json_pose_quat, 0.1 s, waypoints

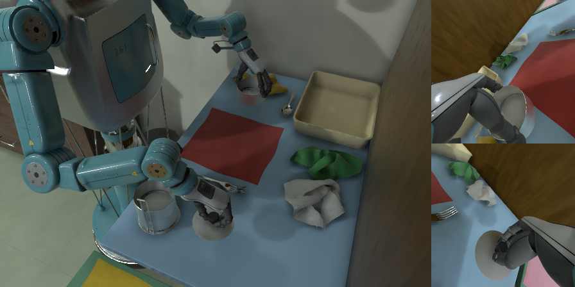R 506 -269 892, 0 0 -100, 98 17 0, 16, tips 16 31 124, 21 63 125, 4 60 125. L 410 262 909, 0 0 -100, -96 26 0, 96, tips 15 14 122, 22 -103 125, 4 -100 126. Base. Camera 698 -677 1582, -30 65 -70, 91 41 0
{"right": {"position": [0.506, -0.269, 0.892], "rotation": [0.001, -0.642, -0.766, 0.001], "gripper": 0.016, "thumb": [0.016, 0.031, 0.124], "index": [0.021, 0.063, 0.125], "middle": [0.004, 0.060, 0.125]}, "left": {"position": [0.410, 0.262, 0.909], "rotation": [0.001, -0.607, 0.795, 0.002], "gripper": 0.096, "thumb": [0.015, 0.014, 0.122], "index": [0.022, -0.103, 0.125], "middle": [0.004, -0.100, 0.126]}, "base": [0.000, 0.000, 0.000]}

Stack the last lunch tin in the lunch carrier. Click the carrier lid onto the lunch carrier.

{"right": {"position": [0.522, -0.262, 0.940], "rotation": [0.001, -0.641, -0.767, 0.002], "gripper": 0.002, "thumb": [0.017, 0.047, 0.118], "index": [0.020, 0.052, 0.121], "middle": [0.004, 0.055, 0.123]}, "left": {"position": [0.419, 0.176, 0.948], "rotation": [0.002, -0.575, 0.818, 0.003], "gripper": 0.086, "thumb": [0.015, -0.006, 0.126], "index": [0.020, -0.093, 0.127], "middle": [0.005, -0.093, 0.126]}}
